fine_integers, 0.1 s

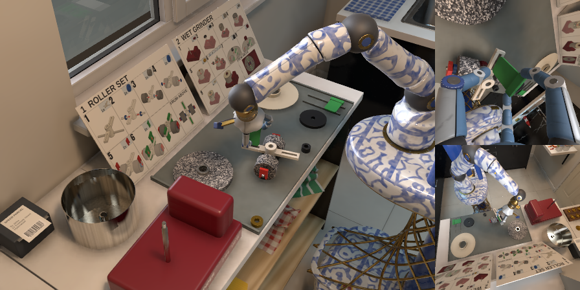R 469 267 1007, 12 -52 -85, 22 -82 53, 59, tips 0 -42 147, 31 17 148, -31 17 148. Base. Camera -32 1269 1961, 39 -63 -67, -84 -54 1
46888,26703,100707,25648,3267,728,5903,0,-4204,14683,3124,1663,14751,-3093,1661,14768,0,0,0

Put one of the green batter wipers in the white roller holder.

46942,26570,100226,25646,3270,726,4431,0,-4261,14673,1054,1487,14164,-1015,1480,14170,0,7,0
